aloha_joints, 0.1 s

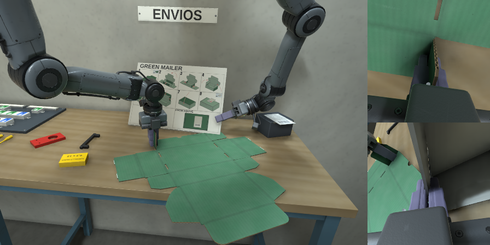R joints 16 61 -79 59 2 64 61, 319 -398 66, 30 87 -39, 75 -47 -46, 7. L joints 12 -2 -60 72 -29 -76 -93, 291 -99 18, 6 -1 -100, 1 100 -1, 6. Torso joints 689. Base. Camera -491 109 435, 85 -36 -38, -38 -92 3
[0.209, -0.032, -1.048, 1.257, -0.500, -1.319, -1.615, 0.07, 0.282, 1.068, -1.372, 1.024, 0.037, 1.114, 1.067, 0.07, 0.689, 0.000, 0.000, 0.000]

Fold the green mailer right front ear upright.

[0.216, -0.035, -1.048, 1.235, -0.495, -1.323, -1.614, 0.00, 0.275, 1.070, -1.369, 1.020, 0.040, 1.112, 1.069, 0.00, 0.689, 0.000, 0.000, 0.000]
